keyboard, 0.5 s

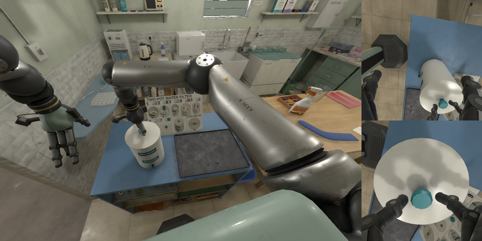R -205 484 399, 0 100 1, -59 -1 81, 43, tips 0 -31 144, 23 99 132, 0 30 146, -23 96 135. L -370 368 261, 0 100 0, -22 0 98, 126, tips 0 75 145, 23 -103 129, 0 -74 147, -23 -103 129. Base. Head -16 46. Camera 1620, 0 72 69, 100 0 0

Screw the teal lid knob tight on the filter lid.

R> r1 s1 q62 index 0 1 -1 ring 0 4 -4
